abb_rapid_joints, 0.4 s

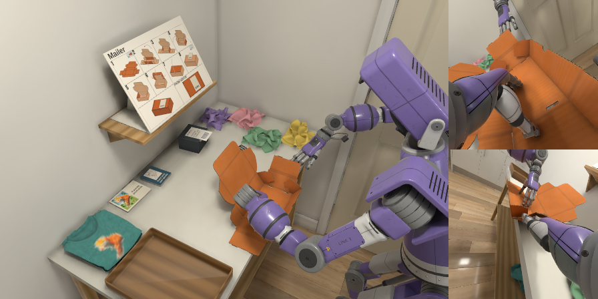R joints 49 67 -46 104 92 -47 -47, 428 -247 831, 2 3 -100, 45 89 4, 30, tips 56 104 75, 26 143 97, 4 154 102, -17 145 98. L joints 53 17 -22 77 61 -85 -69, 502 89 795, 1 -3 -100, -5 100 -3, 96, tips 17 11 122, 21 -106 124, 3 -107 125, -12 -107 122. Torso joints 451. Base. Camera 143 932 1875, 41 -65 -64, -85 -53 1
T_ROB_R: MoveAbsJ [48.8,66.7,-46.3,103.5,92.5,-46.6,-46.6], vmax, fine, tool0;
T_ROB_R: g_MoveTo 30.0;
T_ROB_R: Set_thumb [55.5,103.5,74.6];
T_ROB_R: Set_index [26.2,143.3,96.9];
T_ROB_R: Set_middle [4.4,153.8,102.1];
T_ROB_R: Set_ring [-17.5,144.7,97.6];
T_ROB_L: MoveAbsJ [53.1,16.8,-22.3,77.0,61.0,-84.6,-69.0], vmax, fine, tool0;
T_ROB_L: g_MoveTo 96.0;
T_ROB_L: Set_thumb [17.1,10.7,122.2];
T_ROB_L: Set_index [20.9,-105.7,124.2];
T_ROB_L: Set_middle [3.3,-106.7,125.4];
T_ROB_L: Set_ring [-12.5,-106.9,121.5];
Set_torso [450.9];
Set_base [0.0,0.0,0.0];

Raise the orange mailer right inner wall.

T_ROB_R: MoveAbsJ [61.8,56.0,-47.4,92.9,95.1,-66.3,-59.7], vmax, fine, tool0;
T_ROB_R: g_MoveTo 29.8;
T_ROB_R: Set_thumb [54.9,103.8,74.6];
T_ROB_R: Set_index [26.7,144.9,95.2];
T_ROB_R: Set_middle [4.4,150.6,105.3];
T_ROB_R: Set_ring [-17.9,144.8,97.0];
T_ROB_L: MoveAbsJ [52.8,16.8,-22.7,75.8,60.7,-84.4,-69.6], vmax, fine, tool0;
T_ROB_L: g_MoveTo 86.9;
T_ROB_L: Set_thumb [18.5,8.2,123.2];
T_ROB_L: Set_index [20.8,-105.7,124.5];
T_ROB_L: Set_middle [6.3,-99.8,127.4];
Set_base [0.1,0.0,0.0];
